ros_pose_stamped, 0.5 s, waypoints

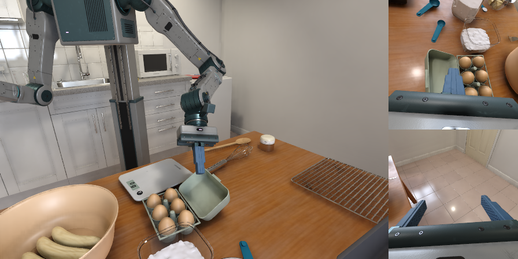R 697 -243 269, 85 18 -50, 24 -97 6, 110. L 525 551 125, 66 19 -73, 46 -87 19, 0. Camera 1021 646 432, -91 -20 -35, -20 98 -2
right_pose: {position: {x: 0.6967, y: -0.2433, z: 0.2691}, orientation: {x: -0.857, y: -0.121, z: -0.500, w: 0.034}}
right_gripper: {position: 0.1100}
left_pose: {position: {x: 0.5249, y: 0.5511, z: 0.1252}, orientation: {x: -0.894, y: -0.256, z: -0.368, w: 0.001}}
left_gripper: {position: 0.0000}

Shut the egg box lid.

right_pose: {position: {x: 0.6978, y: -0.2440, z: 0.2683}, orientation: {x: -0.857, y: -0.121, z: -0.500, w: 0.034}}
left_pose: {position: {x: 0.4680, y: 0.6196, z: 0.1052}, orientation: {x: -0.916, y: -0.198, z: -0.310, w: -0.159}}
left_gripper: {position: 0.0001}
